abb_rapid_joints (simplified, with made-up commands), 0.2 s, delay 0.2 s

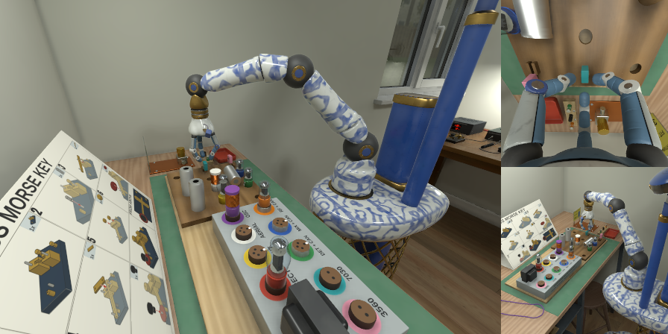R joints 25 39 -5 66 3 76 -2, 555 -259 94, -2 0 -100, 89 -45 -2, 30, tips 0 -24 147, 19 11 147, -20 11 147. Torso joints 576. Base. Camera 704 531 434, -36 -83 -44, -92 39 1
MoveAbsJ [24.8,39.4,-4.6,66.1,2.5,75.5,-2.2], v10, fine, tool0;
g_MoveTo 30.2;
Set_thumb [0.0,-23.9,146.9];
Set_index [19.5,11.4,146.8];
Set_middle [-19.8,11.4,146.6];
Set_torso [576.1];
Set_base [0.0,0.0,0.0];

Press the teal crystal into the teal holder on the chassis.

MoveAbsJ [22.7,38.5,-5.8,70.6,0.2,70.1,-0.4], v100, fine, tool0;
g_MoveTo 20.9;
Set_thumb [0.0,-17.8,146.9];
Set_index [14.5,8.4,146.8];
Set_middle [-15.9,8.5,146.6];
Set_base [0.0,0.1,0.0];
